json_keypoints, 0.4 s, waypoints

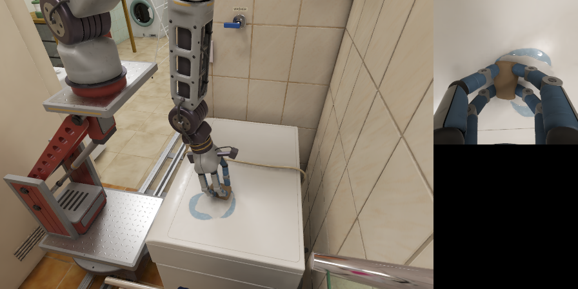R 582 -146 832, 29 -1 -96, -3 -100 0, 19, tips 18 -17 147, 18 18 148, -18 18 149, -18 -18 149. Camera 692 -636 1397, -18 76 -63, 98 21 -2
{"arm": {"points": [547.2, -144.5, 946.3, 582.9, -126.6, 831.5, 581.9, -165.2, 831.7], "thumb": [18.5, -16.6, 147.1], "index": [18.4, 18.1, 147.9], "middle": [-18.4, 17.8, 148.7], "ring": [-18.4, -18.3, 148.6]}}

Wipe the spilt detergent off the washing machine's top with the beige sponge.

{"arm": {"points": [510.0, -152.1, 945.1, 546.0, -140.9, 830.5, 545.4, -164.9, 830.5], "thumb": [18.4, -14.3, 146.4], "index": [18.4, 14.3, 146.9], "middle": [-18.4, 11.0, 146.8], "ring": [-18.4, -12.1, 146.6]}}
